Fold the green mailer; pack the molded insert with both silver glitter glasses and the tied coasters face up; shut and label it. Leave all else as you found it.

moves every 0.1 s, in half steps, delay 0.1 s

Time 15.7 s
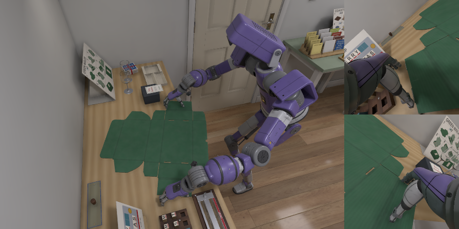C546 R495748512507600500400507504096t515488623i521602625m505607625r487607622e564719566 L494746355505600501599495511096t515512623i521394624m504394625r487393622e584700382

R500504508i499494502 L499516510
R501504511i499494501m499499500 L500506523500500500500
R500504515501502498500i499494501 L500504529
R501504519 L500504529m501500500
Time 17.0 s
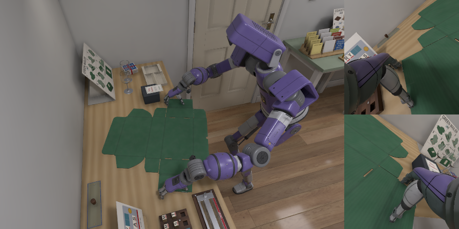C546 R495748518507600499400507505096t515488623i521596626m504606625r487607622e567718570 L493748363504600500599496511096t515512623i521394624m504393625r487393622e586705384

R511490497501502498500i498498501 L494480507501504498500
Ri499499500 L483474518500508500500m500501500
Ri501506498 L472480534499512502500m499499500
R496502501i502510497 L467492553500516500500
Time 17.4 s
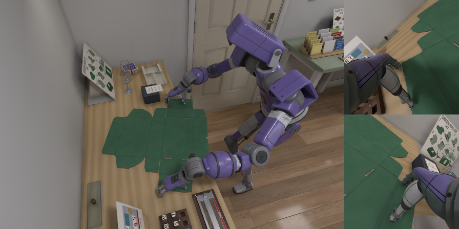C546 R497746518507600499400507506096t515488623i519595627m504606625r487607622e567718570 L491745365505600500600495508096t515512623i521394624m505395625r487393622e584703384

R492504500i501509498 L468500566501520498500
Ri501505499 L477508564501518496500
R498502499 L489514549501512496500
R500504500 L500516529501506498500
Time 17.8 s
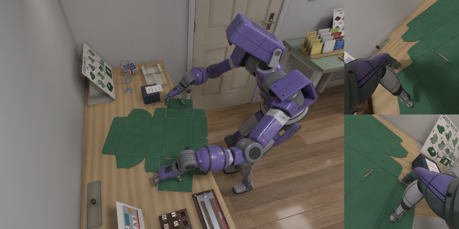C546 R495747518508600499401508506096t515488623i521606624m504606625r487607622e566718569 L485744378506600500600494496096t515512623i521394624m504394625r487393622e578702389

R502506501 L507518514
R506506500 L512514503
R510504501 L516510500
R508502500501498498500 L523506500500498500500
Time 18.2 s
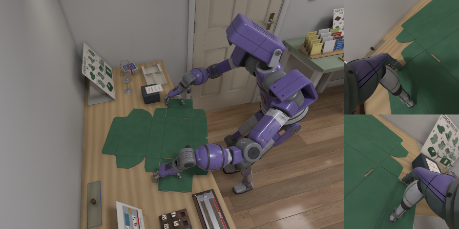C546 R496748518507600499400507506096t515488623i521606624m504607625r487607622e567718570 L486748382507600500600493493096t515512623i521394624m504393625r487393622e579705390

R504502501501496498500 L529504500501496498500
R499502502501492498500 L541504501501492498500
R499502504500490500500 L551504501501488498500m500503500e552522477
R499502504500488500500m501498501 L562504502501486498500m500503501
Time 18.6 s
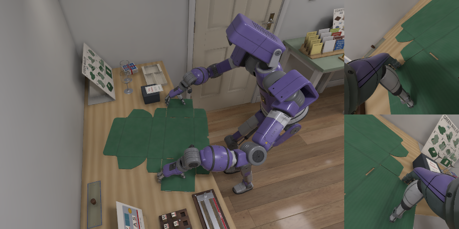C546 R497748518507600500400507504096t515488623i521606624m504607625r487607622e568718571 L491748382506600500600494495096t515512623i521394624m504392625r487393622e585709388

R499502504498486499500 L567504505501486498500m500504501
R497502503499484498500 L569504506501486498500
R495502503501484498500 L571504507501484496500i500501501
R496502501501484498500 L570504508501484496500
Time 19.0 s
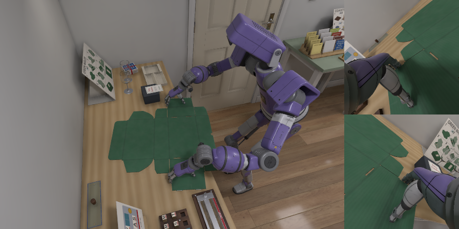C546 R496748519507600500400507493096t515488623i521606624m503606625r487607622e568716573 L505748383505600500600495506096t515512623i521394624m504392625r487393622e599714383

R496502499500484500500m501501501 L570504510501484496500m499504501
R496504501498484499500 L567504512501486496500
R496504501499486498500m501501500 L561504512501486496500
R496504501501488498500 L553504512501488498500
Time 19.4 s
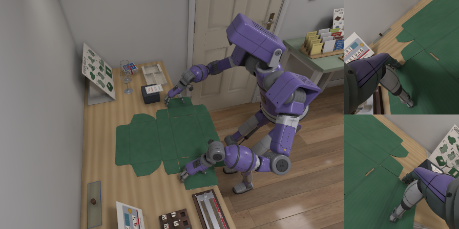C546 R496748519507600501402507482096t515488623i521606624m504605626r487607622e568714575 L519748385506600501598494517096t515512623i521396625m504394625r487393622e612717380

R494504498501490498500m501502500 L543504509501490498500m500502500
R497504497501492498500 L533504509501492496500i500498499
R498504499501494498500 L523504506501494496500
R498504499m501502500 L512504503
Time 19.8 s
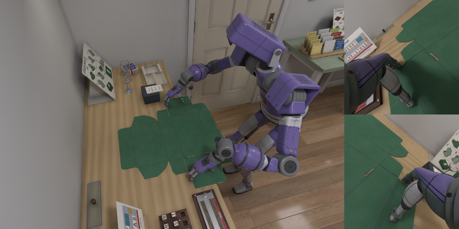C546 R495748519507600502403507475096t515488623i521606624m504605626r487607622e568713576 L529748387506600502597494524096t515512623i521396625m504394625r487393622e621718379

L506504500i500497499
Rm501503499 Li500496499m501501501
hold
R501500498499498498500 L498498499i500498499
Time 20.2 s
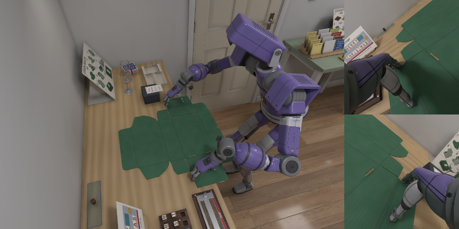C546 R495748519507600502404507474096t515488623i521606624m504606626r487607622e568713576 L530748388506600502596494525096t515512623i521394624m504394625r487393622e622718379

R503486490499494498500 L488470497503498497500i500501500
R506472479500488500500 L479438492509494498500
R517472459499480502500m499499500 L472434488517490498500m500499499
R532484442499474502500 L473452486524486496500
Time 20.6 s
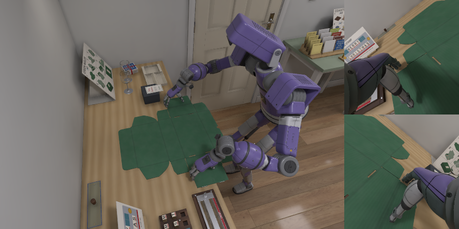C546 R495746518507600502405508471096t515488623i521606624m505608625r487607622e567712576 L529744387507600503596492526096t515512623i521394624m505395626r487393622e618716378

R544496427498470501500m499498500 L471468486528482495500
R553502417497468503500 L471474486530478498500
R556504414497466503500 L471478486532478498500
R559504410497464503500 L471478484532478496500
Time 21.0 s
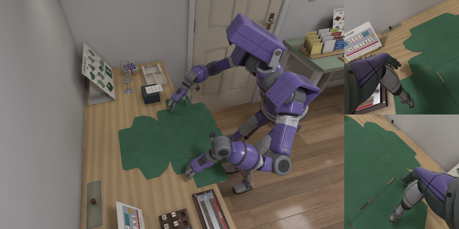C546 R504743503505600502413505451096t515488623i521606624m504606625r487607622e565715572 L522733385508597524592483537096t515512623i521394624m505394625r487393622e609714378

R557506412497466503500 L471480484532478496500
R557506412497466503500 L471480486532478496500
R553506419497468503500e489516464 L471480486532478496500
R546508429498472501500 L471478486532478498500
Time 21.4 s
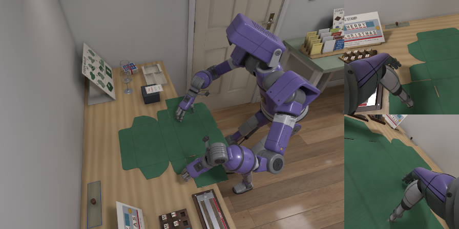C546 R515744484501600502428502431096t515488623i521606624m504606625r487607622e564719564 L516729383505588548584471545096t515512623i521394624m505394625r487393622e601712380

R532512451498480501500 L473478486532478498500
R518516472498488499500 L475480487532478496500
R509518488 L473480486532478496500
R503518497 L473484486532478496500
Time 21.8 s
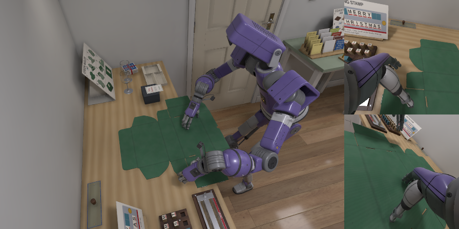C546 R523747473500600500439500420096t515488623i521606624m504606625r487607622e563722559 L510723381498574567576458549096t515512623i521394624m505394625r487393622e595709381

R499512502499500502500 L473488491530478496500
R501508502499500504500m500501501 L474492495530478496500
R503508503497500512500 L475496500532478498500
R505506503495500517500 L475504502532476498500
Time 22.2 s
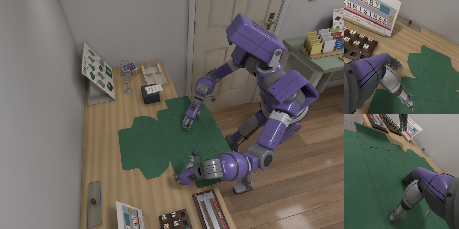C546 R523748473498600499440498420096t515488623i521606624m504606625r487607622e564723559 L504720379488557581567444549096t515512623i521394624m505394625r487393622e589707383

R505508503494500521500 L477504502530476496500
R506508502494500523500 L476504504532478496500
R505508503496500524500 L478504504532480498500
R505508503496500524500 L478506506532478496500
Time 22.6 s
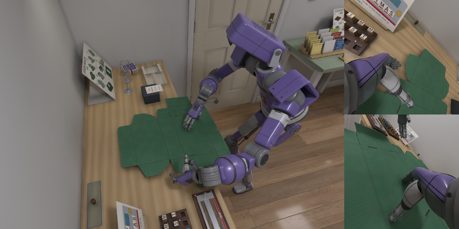C546 R523749473483598495441486420096t515487623i521606624m504607626r487607622e570724563 L498720380475537590557431544096t515512623i521394624m505394625r487393622e586707386

R505508503494500523500 L478506506532478496500
R505508503494500521500 L478506506530478496500
R503508503494502521500t500501500 L478506506530478496500
R503508503495502519500 L476506506532478496500
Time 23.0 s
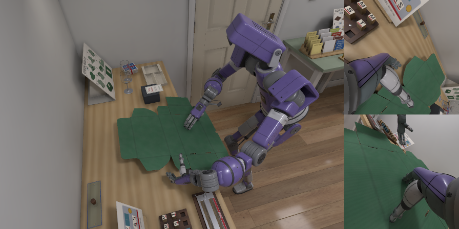C546 R524750473468594492445474421096t515488623i521606624m504607626r487607622e577726566 L493720381462516591549420535096t515512623i521394624m505394625r487393622e585709389

R501506502496500515500 L478504506532478496500
R502506501497500512500 L477504508532478496500
Rm500499499 L477506508530478496500
L477506508530480498500
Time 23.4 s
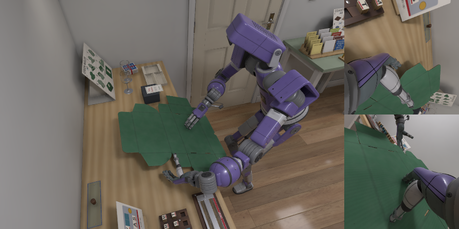C546 R524750473457590489448465422096t515488623i521606624m504607626r487607622e583727567 L488720383448497585542412522096t515512623i521394624m505394625r487393622e583711393

Rt501501500m500499500 L486502505519486499500
hold
hold
Rt502501500 L500502500
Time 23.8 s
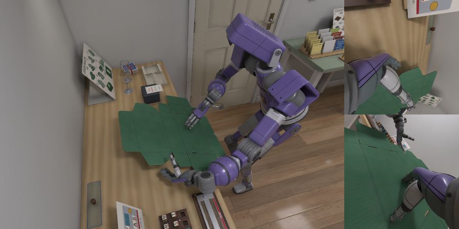C546 R525750473456589489448465422096t514488622i521606624m504606625r487607622e583728567 L485720383439486578539409514096t515512623i521394624m505394625r487393622e583714396

Rt502502500
Rt502503501
Rt502504501
Rt502505501 L498502499
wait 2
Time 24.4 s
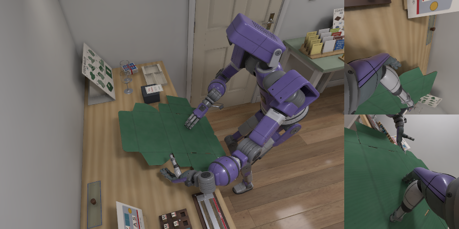C546 R525750473456589489448465422096t515489622i521606624m504606625r487607622e583727567 L485720384439486578539409514096t515512623i521394624m505394625r487393622e583714396

Rt502502501
hold
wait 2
Rm501500501
hold
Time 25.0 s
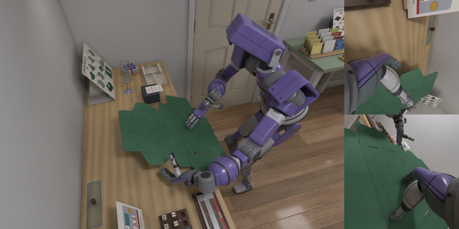C546 R525750473456589489448465422096t516490623i521606624m504606625r487607622e583727567 L484720383439486578539409514096t515512623i521394624m505394625r487393622e583714396

L499498502
L498492508
L498486516
Rt501502500 L493490525501502498500
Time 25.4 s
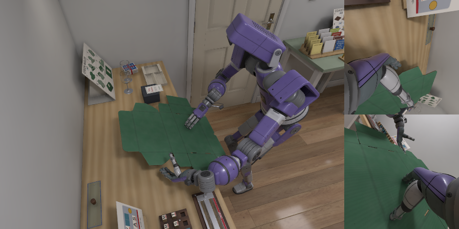C546 R525750473456589489448465422096t516490623i521606624m504606626r487607622e583727567 L484719385439486578539409514096t515512623i521394624m505394625r487393622e583714397

Rm500501499 L490496537
L488498546
L487498550
L487492550
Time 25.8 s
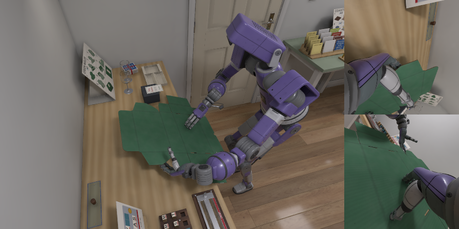C546 R525750473456589489448465422096t516491623i521606624m504607625r487607622e583727567 L482718393440487579538409514096t515512623i521394624m505394625r487393622e582716400

R498502501500498500500t501501500 L491488543e507514514
R491498502508492494500 L495490528i500501501e508508500
R487494503519484484500m500499500 L497496510e508502492
R484494504519482482500t499499501 L496504501i500501500e503498495
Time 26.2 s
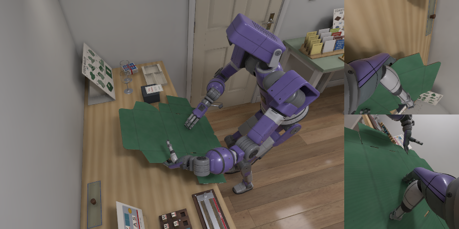C546 R524750473458590490449467420096t517491623i521606624m504607625r487607622e581727568 L481716400440487579538409514096t515512623i521394624m505394625r487393622e583719403

R486496505514482485500t498497501m500500501 L496510499500500500500i500501500
R488500505512484487500t499497500 L498508499
R487500503512484487500 L498510499
R487502503510484486500 L496510499i500501501
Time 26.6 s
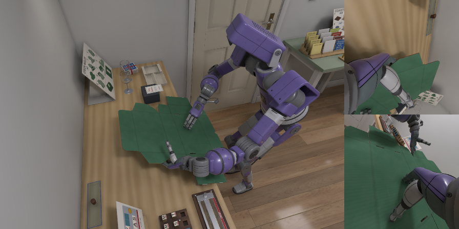C546 R522748474468595495458481411096t515488623i521606624m504605625r487607622e569720568 L480717400440487579538409514096t515512623i521394624m505394625r487393622e583718402

R487502503509484488500 L496510499i500502501
R487504503509484488500m500503500 L496508499i500502500
R487504503512486487500 L496510499
R485506502510484486500m501505500 L498508499
